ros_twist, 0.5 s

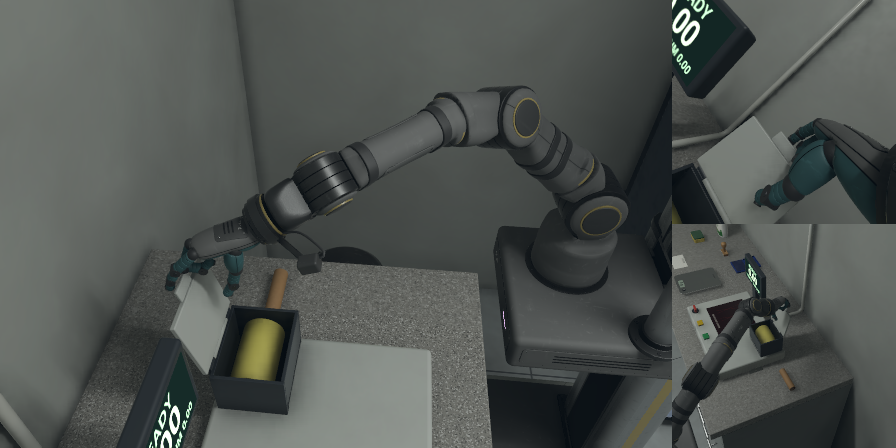R 634 320 225, 37 12 -92, 87 29 39, 42, tips 12 2 105, 13 77 106, 5 36 61. Camera 396 796 802, 9 -72 -68, -99 -11 -1

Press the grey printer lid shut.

twist: {linear: {x: -0.081, y: 0.002, z: 0.014}, angular: {x: 0.00, y: 0.00, z: 0.00}}
gripper: {position: 0.003}
thumb: {thumb_x: 0.003, thumb_y: 0.061, thumb_z: -0.007}
index: {index_x: 0.006, index_y: -0.058, index_z: -0.007}
middle: {middle_x: 0.000, middle_y: 0.000, middle_z: -0.007}
